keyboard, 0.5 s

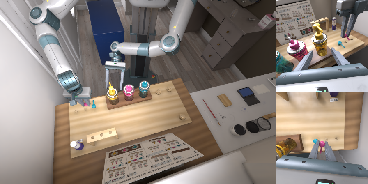R -286 735 321, 0 100 -1, -100 0 -5, 24. L -120 711 434, -7 53 -84, -100 1 8, 82. Base. Camera 1656, 5 87 49, 100 -5 0

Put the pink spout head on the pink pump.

R> d64 r90 w17 q5 x24
